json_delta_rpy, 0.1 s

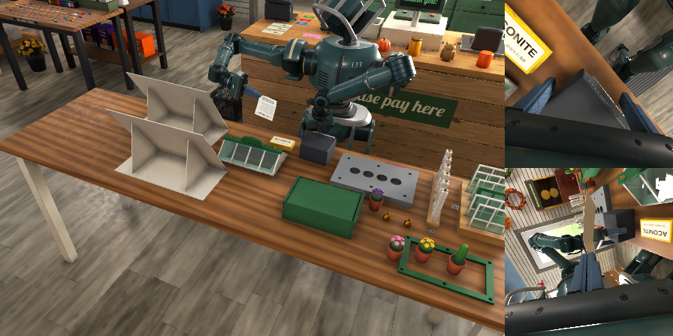R 316 -288 234, 11 96 -26, -4 -26 -97, 0. L 272 -43 60, -15 -9 -98, -52 85 0, 101. Base. Camera 1633 205 960, -73 -29 -62, -37 93 0

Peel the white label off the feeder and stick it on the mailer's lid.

{"right": {"position": {"x": 0.0, "y": 0.4, "z": -0.5}, "rotation": {"roll": -2.2, "pitch": 0.7, "yaw": -2.3}}, "left": {"position": {"x": -5.1, "y": -3.1, "z": 17.2}, "rotation": {"roll": 0.1, "pitch": 0.0, "yaw": 2.5}, "grip": 0.90}, "base": {"forward": 0.3, "left": -0.1, "turn_left": 0.0}}
